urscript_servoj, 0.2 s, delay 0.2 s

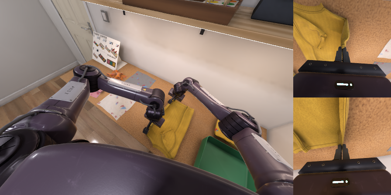R joints 58 12 -68 51 -57 -41 128, 643 -82 45, 33 -2 -94, 36 93 10, 3. L joints 76 22 -102 111 -77 -28 155, 377 34 101, 18 -2 -98, 37 93 5, 2. Torso joints 791. Base. Camera 128 20 712, 57 15 -81, 26 -97 0
servoj([1.0135, 0.2164, -1.1914, 0.8881, -0.9967, -0.7136, 2.2350]) # right
rq_move(249) # right
servoj([1.3271, 0.3875, -1.7733, 1.9301, -1.3419, -0.4968, 2.7139]) # left
rq_move(250) # left
set_torso([0.791])
set_base([0.000, 0.000, 0.0000])

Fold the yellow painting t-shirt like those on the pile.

servoj([0.9722, 0.3310, -1.1742, 1.0274, -0.9671, -0.6686, 2.2375]) # right
rq_move(250) # right
servoj([1.4264, 0.1360, -1.8832, 1.8609, -1.3569, -0.4274, 2.9220]) # left
rq_move(249) # left
set_base([0.000, 0.000, -0.0001])
